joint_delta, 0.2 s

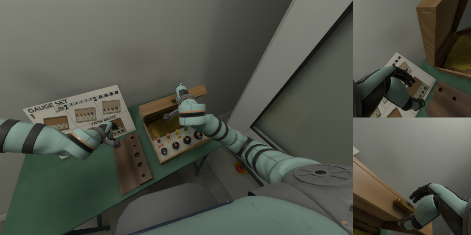R joints 33 25 -35 133 23 -120 90, 466 -130 318, 58 -8 -81, 80 -10 59, 50, tips 13 8 104, 18 70 105, 4 71 105. L joints 99 62 -122 134 39 -75 142, 423 179 203, 20 -1 -98, -98 5 -20, 40, tips 12 -13 105, 18 -66 105, 3 -66 105. Torso joints 388. Base. Head -14 49. Camera 77 -19 656, 63 -16 -76, -25 -97 0

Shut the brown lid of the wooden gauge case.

R425491401523335450585499t500500500i500500500m500499500 L501500500500500501499500t500500500i500500500 B500500500
